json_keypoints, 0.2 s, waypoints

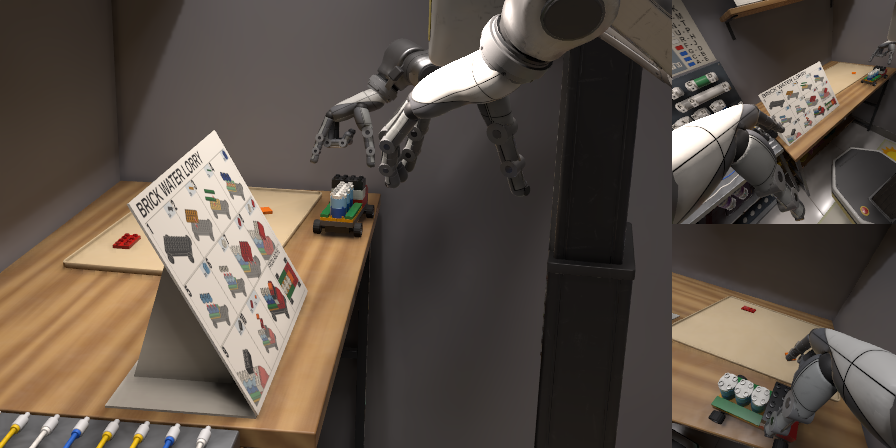R 377 -387 131, -2 34 -94, 100 4 -1, 66, tips 10 -5 134, 17 108 135, 6 47 80, -11 44 71. L 30 500 345, -7 -33 -94, -98 19 0, 104, tips 9 10 133, 25 -112 135, 6 -113 135, -11 -113 131. Base. Camera -87 1430 578, 24 -92 -30, -97 -26 2
{"right": {"points": [379.5, -428.2, 243.9, 333.8, -388.8, 131.6, 420.2, -384.9, 131.1], "thumb": [9.5, -4.8, 134.0], "index": [16.5, 108.4, 135.2], "middle": [6.2, 47.4, 80.1], "ring": [-10.8, 43.7, 71.1]}, "left": {"points": [37.7, 539.5, 458.2, -31.1, 511.5, 345.5, 90.3, 487.6, 345.2], "thumb": [8.8, 9.9, 133.1], "index": [24.9, -112.5, 134.8], "middle": [6.5, -112.6, 135.3], "ring": [-11.4, -113.2, 131.3]}, "base": [0.0, 0.0, 0.000]}

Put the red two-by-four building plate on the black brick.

{"right": {"points": [413.8, -396.6, 246.2, 374.4, -362.7, 131.8, 448.7, -358.7, 131.6], "thumb": [11.5, 5.1, 133.9], "index": [16.5, 98.9, 135.2], "middle": [6.2, 47.4, 79.9], "ring": [-10.8, 43.6, 71.0]}, "left": {"points": [38.3, 539.6, 458.1, -30.7, 511.6, 345.4, 90.7, 487.7, 345.0]}, "base": [0.1, 0.0, 0.000]}
